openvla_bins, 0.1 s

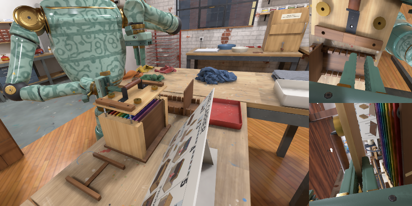R -145 -47 629, 88 17 -44, 6 88 46, 8. L -62 -182 661, 8 89 45, -88 -15 44, 15. Base. Camera 457, -7 -89 -46

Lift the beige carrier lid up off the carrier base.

124 130 120 128 128 128 0 128 128 128 128 128 128 34 128 128 128
